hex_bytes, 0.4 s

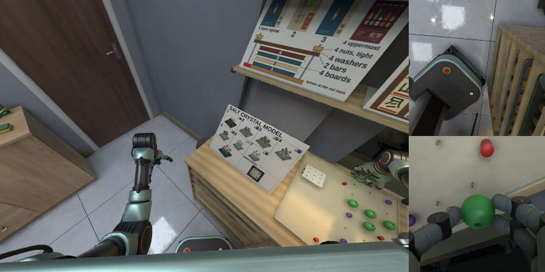R 780 649 279, 33 94 11, -31 0 95, 29, tips 0 -23 145, 12 23 147, -12 22 146. L -233 653 334, 0 100 0, 65 0 76, 126, tips 0 75 145, 12 -74 147, -12 -74 147. Base. Camera 1499, 0 76 66, 100 0 0

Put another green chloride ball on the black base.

980B7962C800800800E478008008008008008008007F17FB800800800800800800000800800800800800800800800800800800800
